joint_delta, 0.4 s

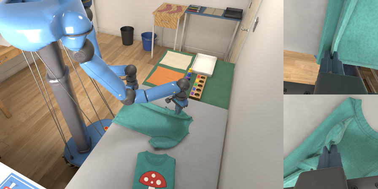R joints 6 26 82 0 -108 -27, 585 -266 68, 0 0 -100, 36 -93 0, 3. L joints -46 2 112 0 -114 10, 325 -40 46, 0 0 -100, -59 -81 0, 4. Torso joints 664. Base. Camera 189 -997 958, 16 71 -68, 98 -21 1

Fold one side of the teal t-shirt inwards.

R468529459500512530498 L519498507499495481498 B500500500
